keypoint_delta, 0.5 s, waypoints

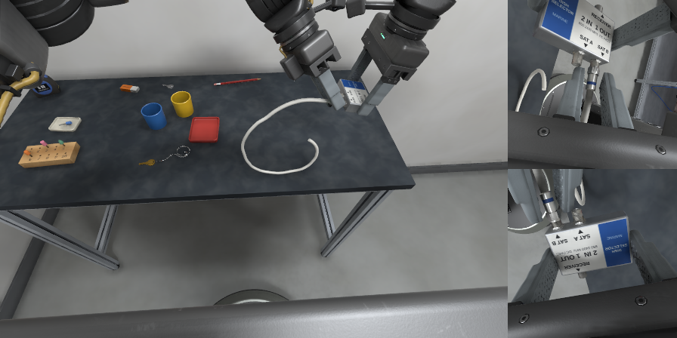R 201 299 381, -21 98 -1, -5 0 100, 74. L 147 292 353, 58 75 -32, 14 -48 -87, 18. Camera 1343, 0 82 57, 100 0 0

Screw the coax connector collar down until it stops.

R500499500500500509501501490 L486581543538323451534361378
